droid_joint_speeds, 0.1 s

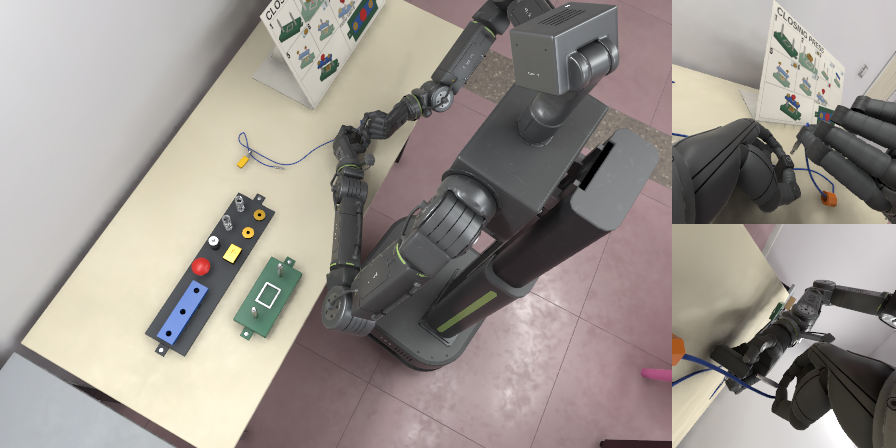R joints 64 50 -120 123 -88 -34 58, 387 -12 93, 87 47 -13, -46 88 9, 0, tips 15 33 91, 16 43 92, 6 38 53, -8 36 47, -19 35 43. L joints 9 38 -55 114 15 -15 90, 385 -24 33, -4 -92 -39, -100 5 0, 7, tips 15 -25 91, 15 -51 92, 5 -38 52, -9 -36 47, -18 -35 43. Torso joints 724. Base. Camera 80 643 1292, 15 -32 -94, -79 -60 8

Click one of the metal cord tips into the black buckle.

[0.00, 0.00, 0.00, 0.00, 0.00, 0.00, 0.00, 0.99, 0.000, 0.000, 0.000, 0.000, 0.000, 0.000, 0.000, 0.000, 0.000, 0.000, 0.000, 0.000, 0.000, 0.000, 0.000, -0.14, -0.07, 0.08, -0.12, -0.20, 0.28, -0.11, 1.00, 0.000, 0.000, 0.000, 0.000, 0.000, 0.000, 0.000, 0.000, 0.000, 0.000, 0.000, 0.000, 0.000, 0.000, 0.000, 0.000, 0.000, 0.000, 0.00]
